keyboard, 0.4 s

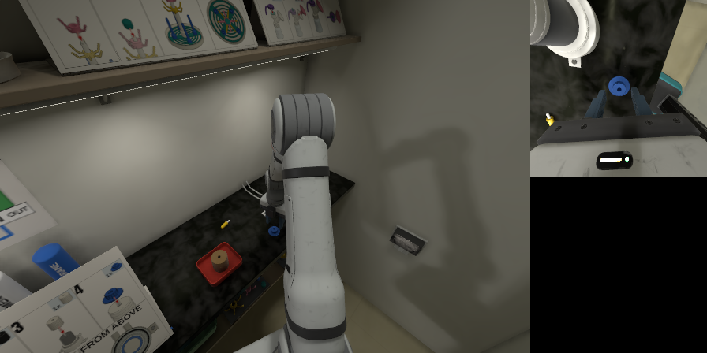R 38 674 567, 0 100 0, 85 0 -53, 46. Base. Camera 726, 0 61 79, 100 0 0

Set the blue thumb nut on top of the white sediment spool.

> f8 s2
